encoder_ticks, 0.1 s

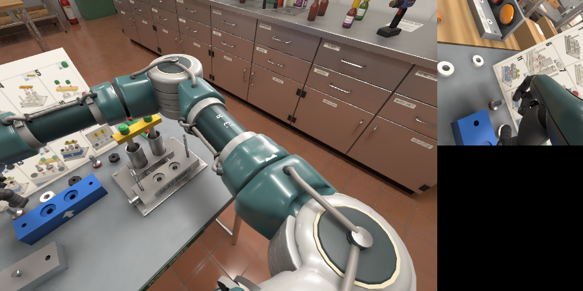R joints 91 18 -91 95 60 -66 44, 572 117 938, 9 -9 -99, 79 61 2, 27, tips 16 18 107, 16 77 108, 6 44 74, -10 40 65, -21 39 59. Torso joints 627. Base. Head -47 49. Camera 108 -59 1346, 45 -48 -75, -73 -69 0
3086,2248,1017,3132,2728,1302,2553,27,16,18,107,16,77,108,6,44,74,-10,40,65,-21,39,59,627,0,0,2048,1517,2600

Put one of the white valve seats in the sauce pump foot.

3066,2159,999,3028,2725,1363,2471,29,16,16,107,16,78,107,6,43,75,-10,40,66,-21,39,59,627,0,0,2048,1517,2600
